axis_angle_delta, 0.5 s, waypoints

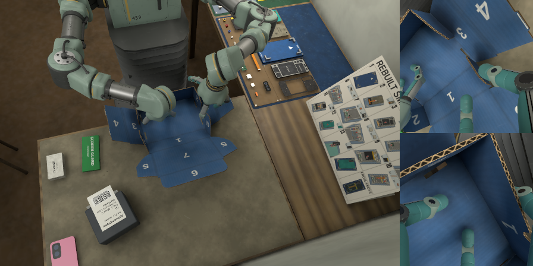R 465 -54 873, -39 -2 -92, -49 85 18, 67, tips 0 -34 145, 47 27 146, -30 20 145. L 544 115 980, -10 -2 -99, 20 98 -4, 99, tips 0 26 146, 96 -55 129, -31 -18 147. Base. Camera 963 -97 1769, -38 18 -91, 28 96 7

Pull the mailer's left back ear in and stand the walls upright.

right position: -0.2 0.0 -0.9; rotation: 0.38 0.91 0.17 1.2; gripper: 6.9; thumb: 0.0 -0.2 0.2; index: 0.0 0.0 0.0; middle: -0.2 -0.1 0.1
left position: 2.6 0.1 -4.8; rotation: 0.55 0.12 -0.82 1.9; gripper: 9.9; thumb: 0.0 0.0 0.0; index: 0.0 0.0 0.0; middle: 0.0 0.0 0.0
base: 0.0 0.0 0.0
